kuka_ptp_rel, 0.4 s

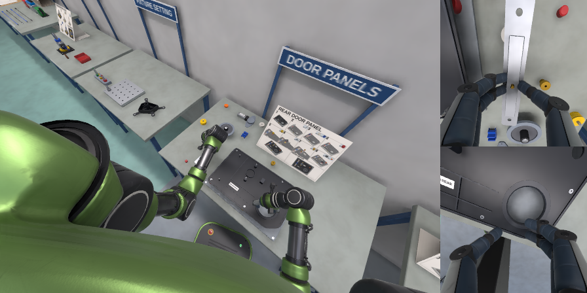R joints -8 -20 123 41 -101 97, 315 -114 134, 0 0 -100, 18 -98 0, 37, tips 0 -28 145, 12 27 147, -12 27 147. L joints -3 7 90 -38 -83 -108, 536 269 95, 1 1 -100, 36 93 1, 14, tips 0 14 144, 12 -17 146, -12 -17 146. Torso joints 789. Base. Camera 97 26 930, 49 19 -85, 37 -93 0

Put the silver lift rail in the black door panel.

R: GRIP(38.1)
L: PTP_REL {A1 -14.09, A2 -0.98, A3 3.08, A4 -2.09, A5 -11.83, A6 10.51}
L: GRIP(0.0)
